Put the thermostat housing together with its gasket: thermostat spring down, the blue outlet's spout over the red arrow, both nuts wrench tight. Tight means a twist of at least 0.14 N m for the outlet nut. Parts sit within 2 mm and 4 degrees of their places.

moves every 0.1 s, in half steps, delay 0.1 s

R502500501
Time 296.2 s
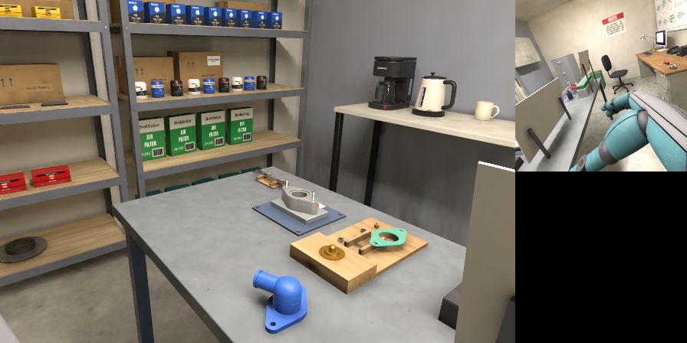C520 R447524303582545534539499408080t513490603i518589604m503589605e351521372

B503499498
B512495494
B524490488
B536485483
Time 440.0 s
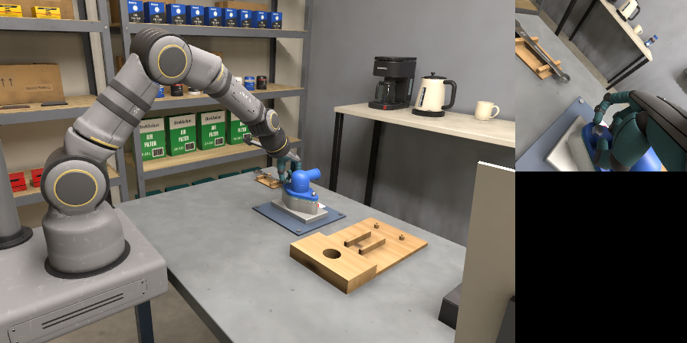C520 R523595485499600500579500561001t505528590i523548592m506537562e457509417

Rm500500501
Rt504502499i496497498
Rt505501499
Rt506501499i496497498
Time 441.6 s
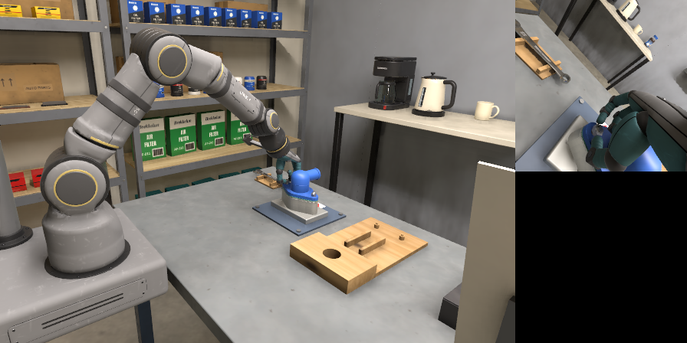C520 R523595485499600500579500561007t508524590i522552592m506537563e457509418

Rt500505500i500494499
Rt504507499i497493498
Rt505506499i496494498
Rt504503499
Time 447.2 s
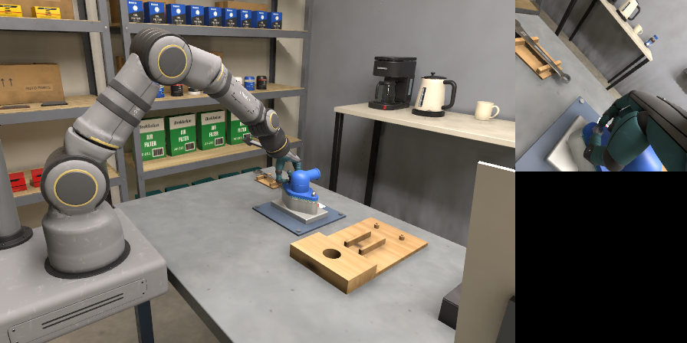C520 R523595485499600500579500561008t515524590i515553592m506537563e457509418

Rt490502500i508496500
Rt493503500
Rt499504500i500495499
Rt503506499i497494498
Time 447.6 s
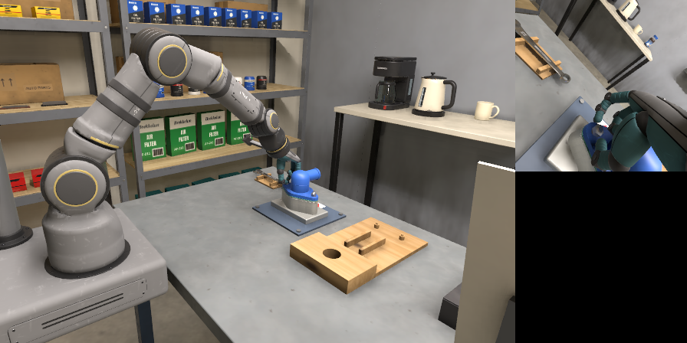C520 R523595485499600500579500561004t504526590i524550592m506537563e457509418

Rt505506499i496493498
Rt504504499i497496499
hold
Rt504502499i496497498
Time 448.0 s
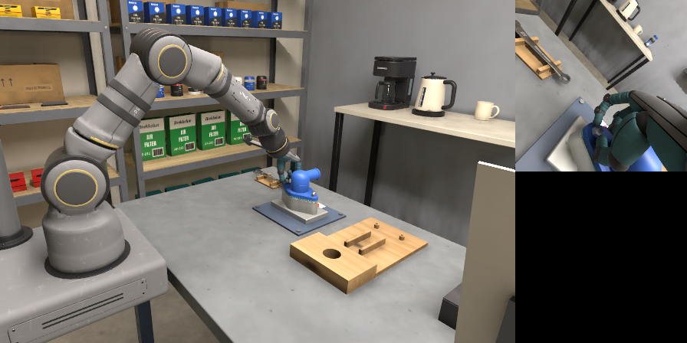C520 R523595485499600500579500561000t507529590i522547592m506537563e457509418

Rt505502499
Rt506502499i496497498
Rt506502499i496497498
Rt506502499
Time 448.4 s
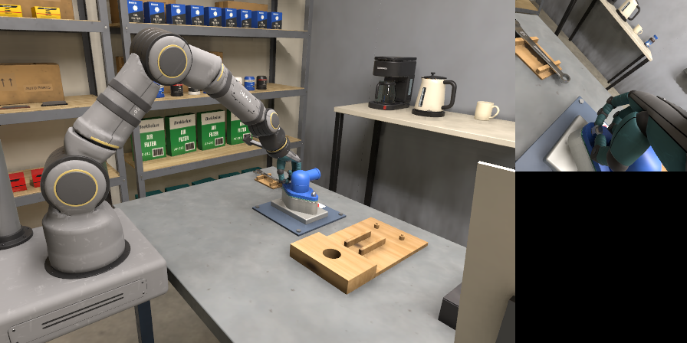C520 R523595485499600500580500561002t510528590i519548592m506537563e457509418

Rt505503498
Rt504503498
Rt502498500i499502500
Rt501497500i499505500
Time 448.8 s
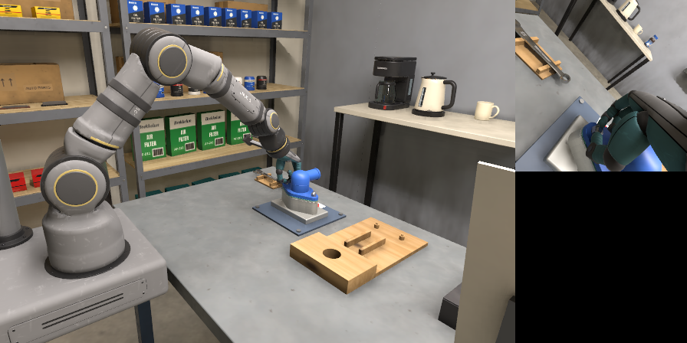C520 R523595485499600500579500561003t515527590i515549592m506537563e457509418

Rt500497500
Rt496498500i503503500
Rt492500500i507499499
Rt490501500i510497499
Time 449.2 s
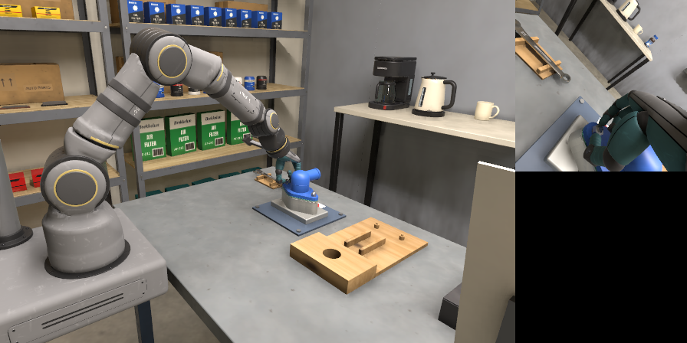C520 R523595485499600500579500561008t513524590i516554592m506537563e457509418

Rt492502500i506496500
Rt497503500i502495500
Rt502506499i498494499
Rt504507499i496493498
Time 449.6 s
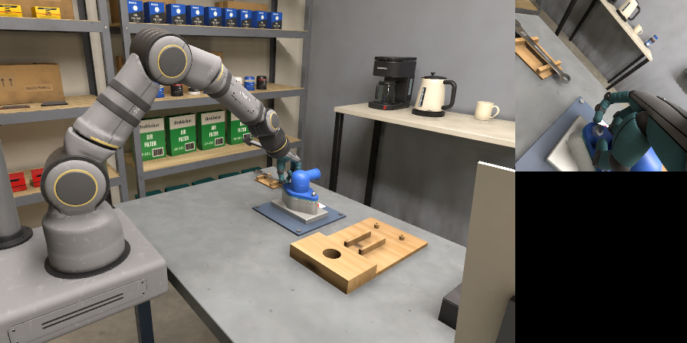C520 R523595485499600500579500561003t505527590i524549592m506537563e457509418

Rt505505500
Rt504502500i497497499
hold
Rt505502499i497497498
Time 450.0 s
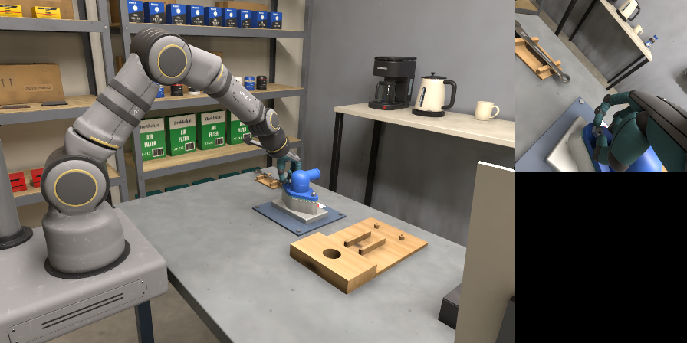C520 R523595485499600500579500561000t507530591i522547592m506537563e457509418

Rt505502498i496497497
Rt506502498
Rt505502498i496497498
Rt505503498
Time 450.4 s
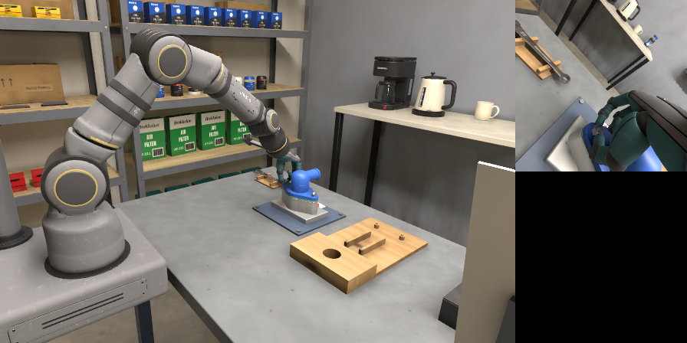C520 R523595485499600500579500561002t512528590i518549592m506537563e457509418

Rt504503499
Rt501498500i499501499
Rt501497500i499504500
Rt500497500i499505500
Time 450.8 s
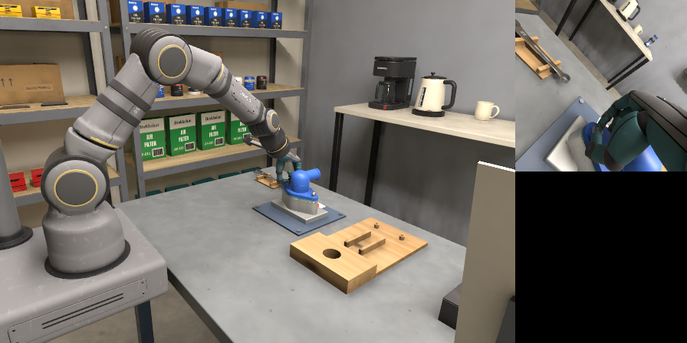C520 R523595485499600500579500561003t515527590i515549592m506537563e457509418

Rt498498500i502503500
Rt494499500i506501500
Rt491501500i509498500
Rt491502500i508496500
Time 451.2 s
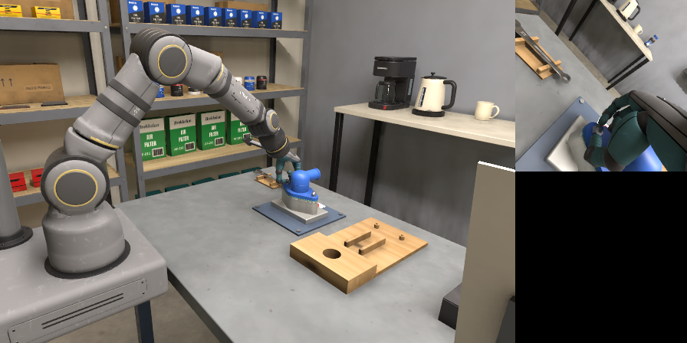C520 R523595485499600500579500561008t512524590i519553592m506537563e457509418

Rt495503500i504495499
Rt499505500i499494499
Rt503506499i496493498
Rt505505500
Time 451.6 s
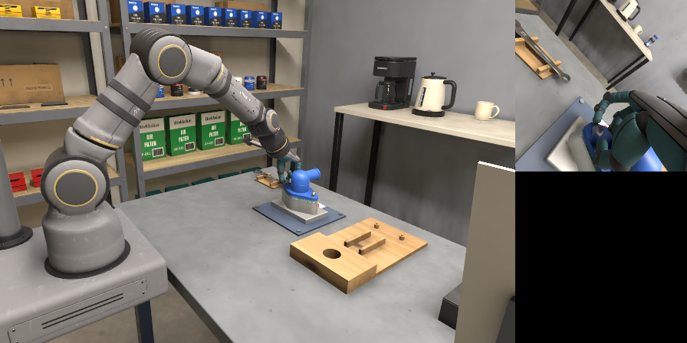C520 R523595485499600500579500561003t505527590i524548591m506537563e457509418

Ri497496499
Rt504502499
Rt504502498i496497498
Rt505502498
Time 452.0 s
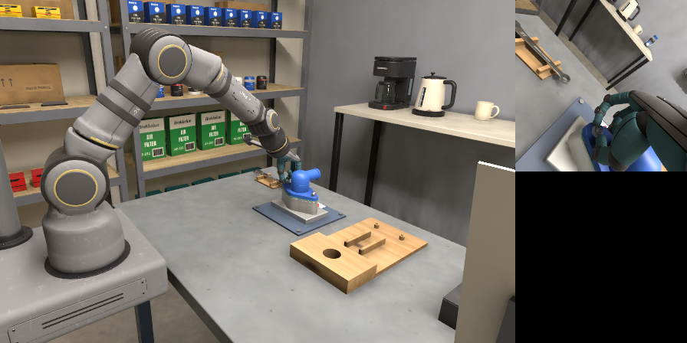C520 R523595485499600500579500561000t508529591i522547592m506537563e457509418

Rt506502499i496497498
Ri496497498
Rt505503499
Rt504503498
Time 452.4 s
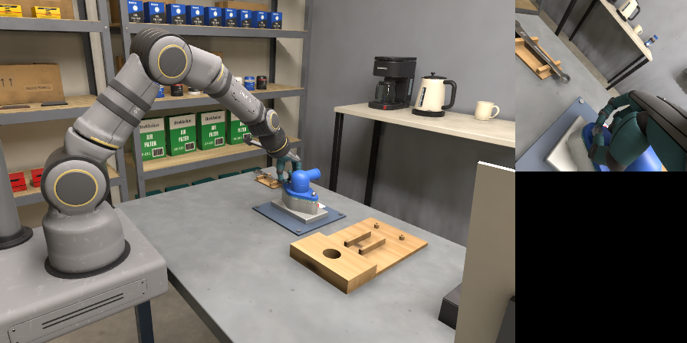C520 R523595485499600500579500561002t512528591i518549592m506537563e457509418

Rt502499500i499500500
Rt501498500i499502500
Rt501497500i499505500
Rt500497499i500504499
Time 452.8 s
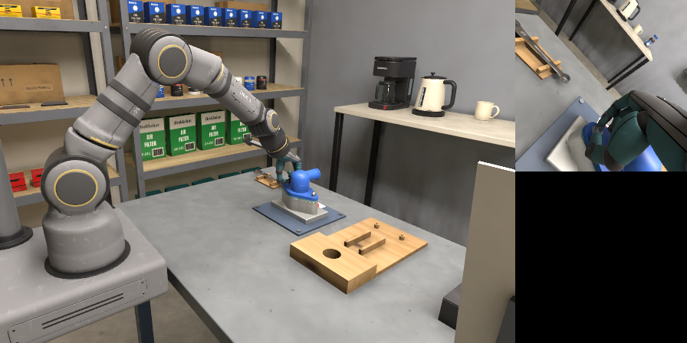C520 R523595485499600500579500561005t515526591i515550592m506537563e457509418

Rt496498499i504502499
Rt492500500i508499500
Rt490502500i509497500
Rt493503501i506496500
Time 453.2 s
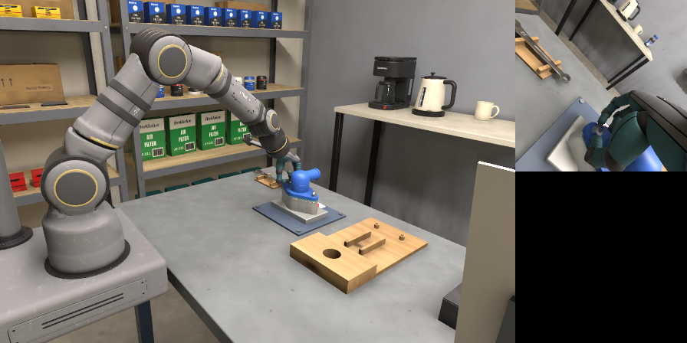C520 R523595485499600500579500561008t511524590i519553592m506537563e457509418

Rt497504500i501495499
Rt502506500i497493499
Rt504506499i496493499
Rt505504499
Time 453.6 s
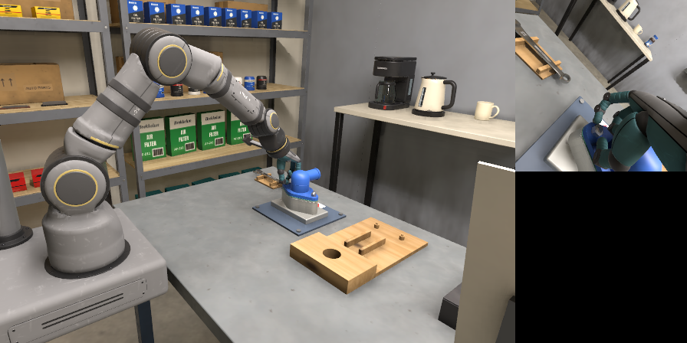C520 R523595485499600500579500561000t506529590i523547592m506537563e457509418

Ri497497498
hold
Rt504502499i496497498
Rt505502499i496497498
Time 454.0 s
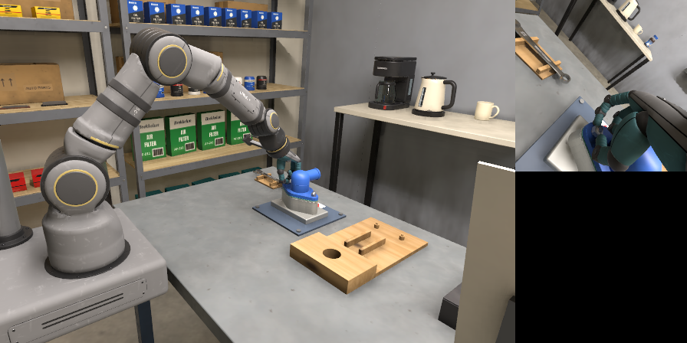C520 R523595485499600500579500561000t508529590i522547592m506537563e457509418

Rt506502499i496497498
Rt506502498i497497497
Rt505503498
Rt504503498
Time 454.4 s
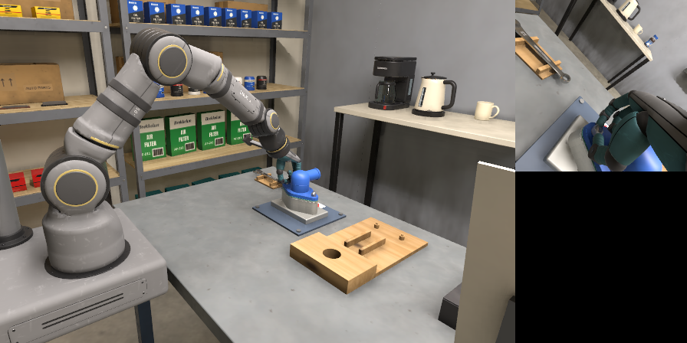C520 R523595485499600500579501561002t513528590i516549592m506537563e457509418

Rt502498500i499501499
Rt502497500i499504500
Rt501496500i499505500
Rt497498500i502503500
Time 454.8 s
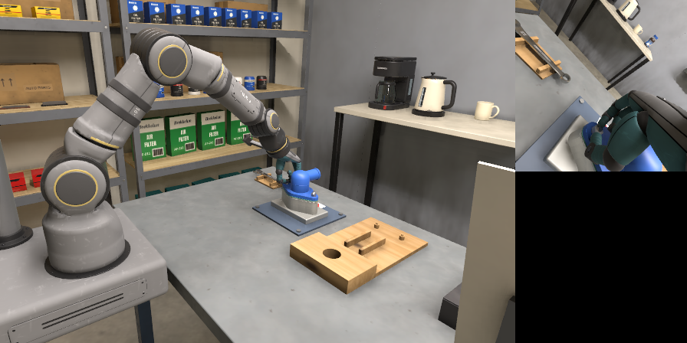C520 R523595485499600500579500561005t515526590i515551592m506537563e457509418

Rt492499500i506500500
Rt490501500i509497500
Rt491502500
Rt496504500i503496499
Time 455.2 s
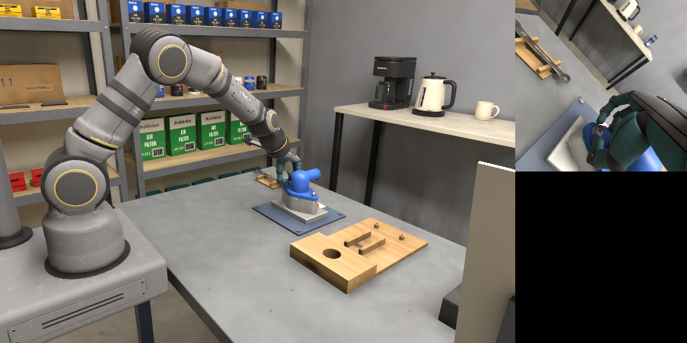C520 R523595485499600500579500561007t507524590i522552592m506537563e457509418

Rt501505500i499494499
Rt504507499i496493498
Rt505505499
hold
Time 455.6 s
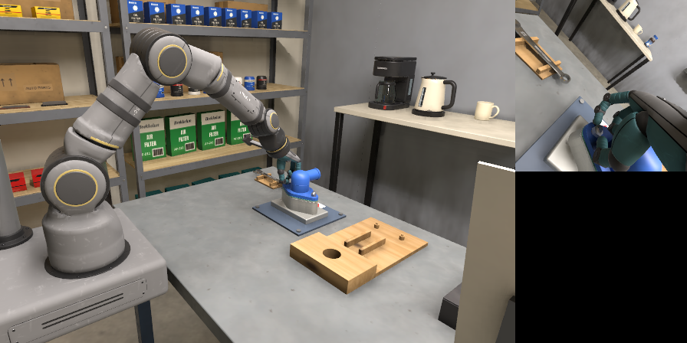C520 R523595485499600500579500561000t506529590i523547591m506537563e457509418

Rt504502499
R500502498t504502499i497497498
Rt505502499i496497498
Rt506502499i496497498
